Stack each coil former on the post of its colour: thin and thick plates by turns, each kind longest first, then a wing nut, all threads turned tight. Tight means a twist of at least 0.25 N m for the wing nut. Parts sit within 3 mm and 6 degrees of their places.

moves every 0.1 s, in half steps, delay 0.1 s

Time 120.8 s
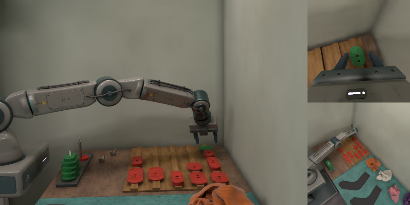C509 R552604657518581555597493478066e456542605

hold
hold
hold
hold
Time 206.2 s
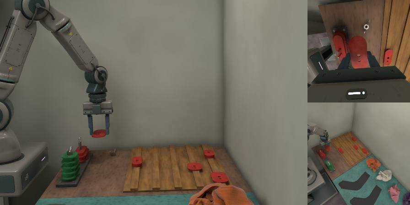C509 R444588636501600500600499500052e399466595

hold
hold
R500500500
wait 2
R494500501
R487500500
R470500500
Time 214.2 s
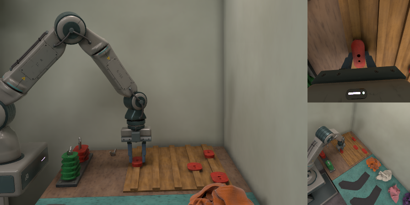C509 R481611616500600500600500500038e430486588

R491456505
R480442509
R457438521
R434442533
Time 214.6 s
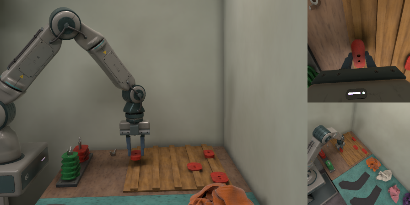C509 R478602617500600500600500500038e423479588

R414450543
R406458548e431458512
R401464548
R403466547
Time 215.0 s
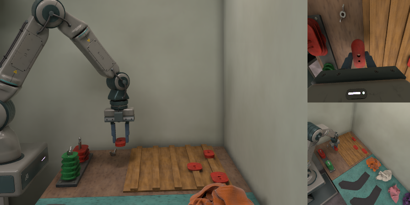C509 R461592627501600500600499500038e408470591

R414474543
R428484536
R451494524
R469496514
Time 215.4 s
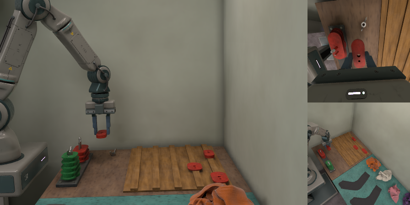C509 R444587635500600500600500500038e398466594

R486498508
hold
hold
hold
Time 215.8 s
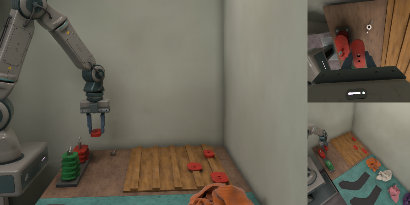C509 R441587636500600500600500500038e397465594

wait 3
R493500499
R481500499
R462502500
R448502500
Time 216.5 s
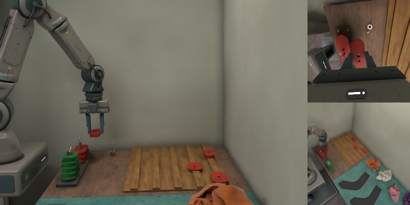C509 R439587636500600500600500500038e395464594

R441502500
R441500500
R454500499
R470502500
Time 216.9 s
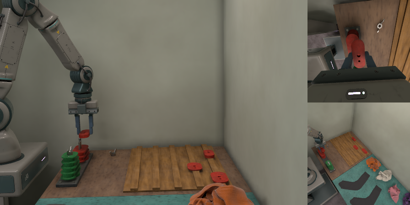C509 R427588637500600500600500500038e388462594

R488506499
R496510500
R499512498
R500512500
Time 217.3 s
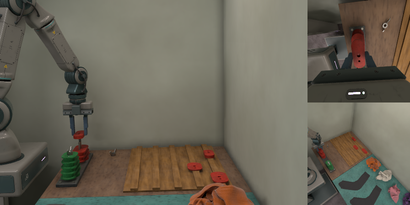C509 R424589637500600500600500500038e388463595

R500506500500502500500
hold
hold
R500506500
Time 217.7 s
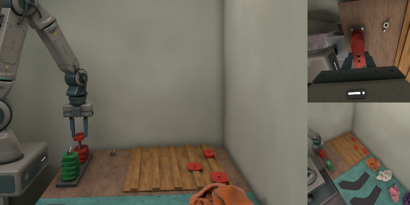C509 R424590637500600500600500499038e389463595

R500514500
R500526500
R502536499
R500540500
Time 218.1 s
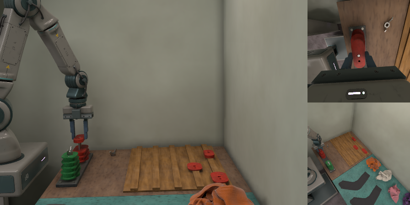C509 R424594637500600500600500499038e394465597

R500536500
R499526498
R499516498
hold
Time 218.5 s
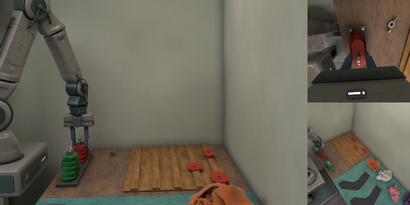C509 R424601637500600500600500499038e398467600

R500504500
hold
hold
R500500500
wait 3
R500500500500500500510
hold
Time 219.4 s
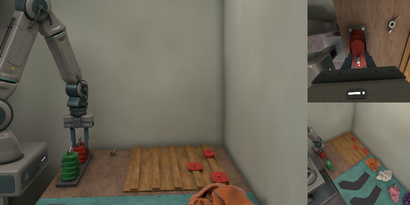C509 R424601637500600500600500499038e398467600

hold
hold
R500496500
R500488500
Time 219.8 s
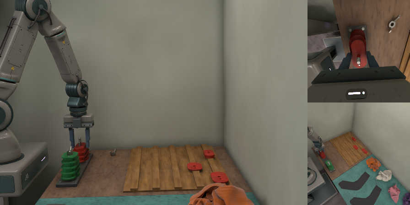C509 R424601637500600500600500499048e398467600

R500472500
R500448500
R511432494
R537436480
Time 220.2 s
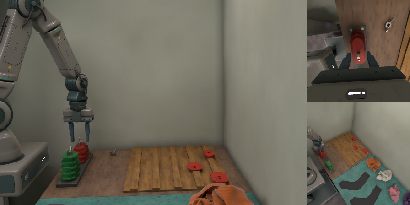C509 R425591636500600500600500499048e390463595

R568456466
R593482453
R604500444497500499513
R608510443496500497500
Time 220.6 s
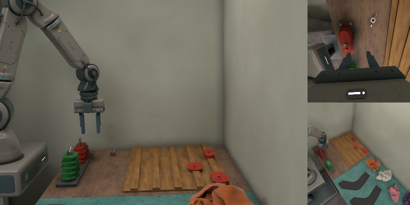C509 R442586627500600500600500499052e393464591

R608514443498500496500
R608516443498500496500
R608516443498500496500
R607516445497500495500e567532480
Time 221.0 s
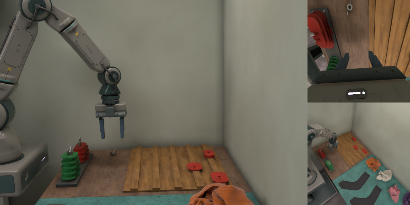C509 R464589615502600498600498499061e407469589

R608516443495500496500
R608516443
R607516445498502496500
R607516445497502495500
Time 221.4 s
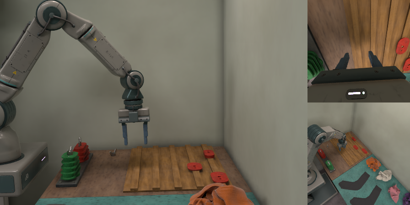C509 R487592603503600496600496499061e421477584

R606514443
R608516443495500496500
R608516443e562562476
R607516445498500496500e561568474
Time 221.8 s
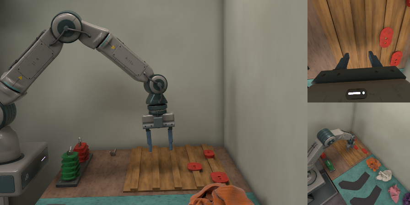C509 R509595591505600493600494498061e434489580

R609516444498500496500e559574475
R607516445497500495500
R605516446
R600518449498500496500
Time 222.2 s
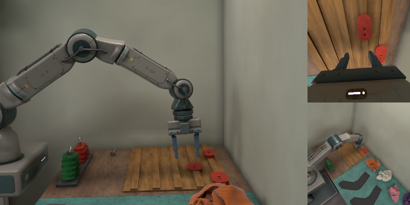C509 R531598579507599492600493498061e446506576

R594522455
R583526460
R566524467
R545518478
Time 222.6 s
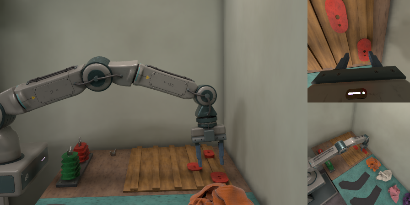C509 R547604570507599492600492498061e456530575

R526510489498500496500
R512504496
hold
hold
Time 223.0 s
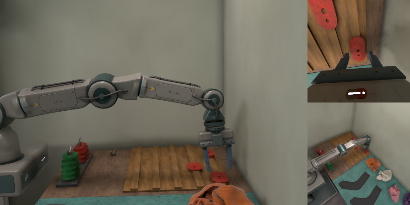C509 R551605568509599491600491498061e458538576

hold
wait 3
R500506500
R500514500
R500528500500498500500
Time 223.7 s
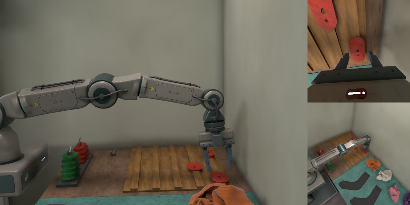C509 R551606568509599491600491498061e458538576

R500534500
R500530500
R500520500
hold
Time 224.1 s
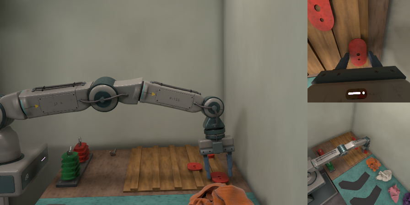C509 R551612568509599491600491499061e458541576

R500504500500500500481
hold
R500500500
hold
R500498500
R500490500
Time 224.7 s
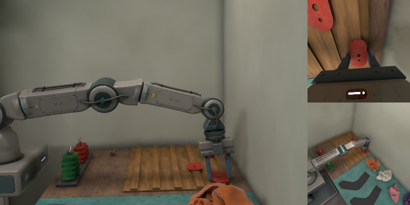C509 R551613568509599491600491499051e459541576

R498476501
R488456507
R474442514
R452442530
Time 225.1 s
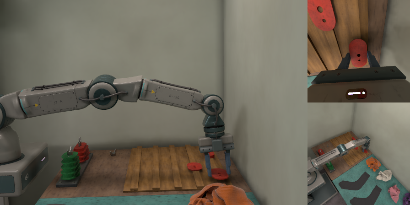C509 R549607569509599491600491499051e456531575

R430454544
R411468554501500502500e448376505
R398478559e443388508
R392486562
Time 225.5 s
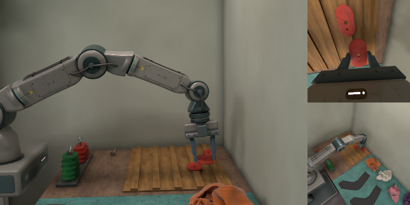C509 R535598579510599491600490499051e446505577

R393488566
R392488565
R393488564
R393486564
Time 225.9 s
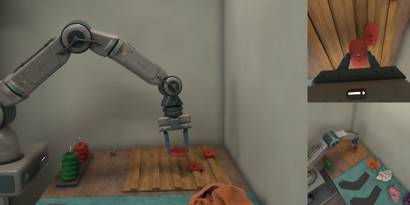C509 R513595592509599491600490499051e433488583

R393486564
R393486564e439450526
R393486564e440456523
R394486565e439460526
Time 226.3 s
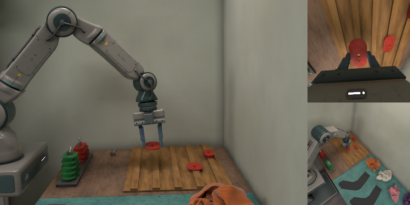C509 R491592606509599491600491499051e420477589

R394486565e439462526
R394486565
R393486564
R395486563
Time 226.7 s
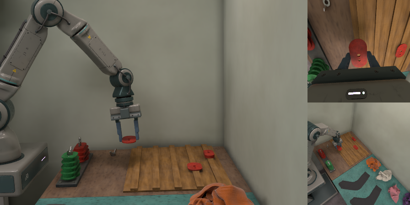C509 R469590620509599491600491499051e407469595

R399488561
R411490554
R427494546
R449496532
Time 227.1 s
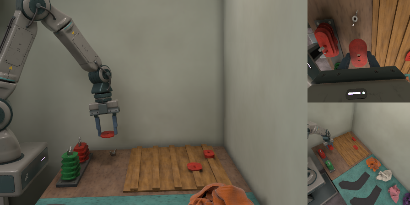C509 R449587632509599491600490499051e396466599

R466500518
R484500508
hold
hold
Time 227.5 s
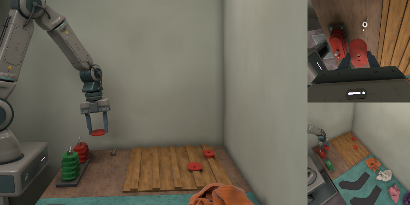C509 R443587636509599492600491499051e394465599

hold
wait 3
R491500500
R479500500
R459502499
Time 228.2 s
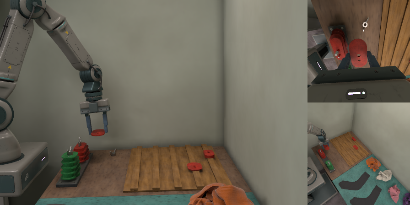C509 R442587636509599491600491499051e393465599

R442504502
R433506502
R435504501498500501500
R452504499
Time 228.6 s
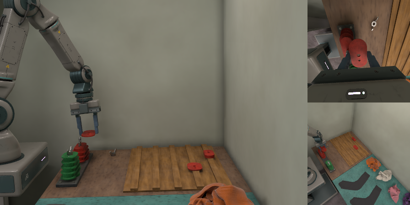C509 R430588636509599491600491499051e387463599

R468504499
R486504499
R496506500
R500510500
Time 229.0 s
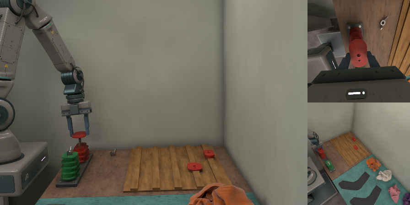C509 R424589636509599491600491499051e386462599

R500512500
R500510500
R502508499
R502506499
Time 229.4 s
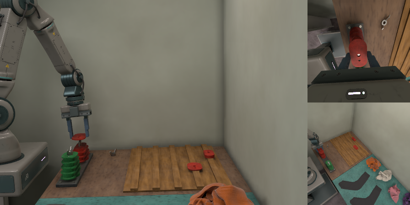C509 R424591636509599491600491499051e387463600

hold
hold
hold
R500506500
R500516500
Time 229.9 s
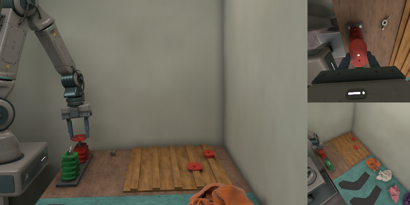C509 R425592636509599491600491499051e388463600

R500530500
R500536500
R500532500
R500520500
